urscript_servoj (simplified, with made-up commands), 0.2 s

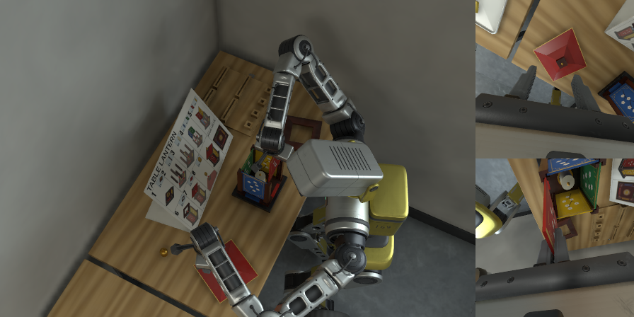R joints 137 30 -106 123 134 -94 13, 267 -129 286, -11 -26 -96, 93 -36 -1, 2. L joints 98 47 -81 98 -82 104 -128, 450 220 238, 0 0 -100, 0 -100 0, 60. Torso joints 378. Base. Camera 297 698 1856, 5 -45 -89, -100 -10 -1
right: servoj([2.3943, 0.5209, -1.8572, 2.1393, 2.3310, -1.6381, 0.2300])
right: rq_move(250)
left: servoj([1.7068, 0.8278, -1.4076, 1.7166, -1.4388, 1.8170, -2.2289])
left: rq_move(117)
set_torso([0.378])
set_base([0.000, 0.000, 0.0000])

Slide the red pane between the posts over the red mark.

right: servoj([2.3851, 0.5170, -1.8616, 2.1477, 2.3215, -1.6249, 0.2375])
right: rq_move(254)
set_base([0.000, 0.000, -0.0001])
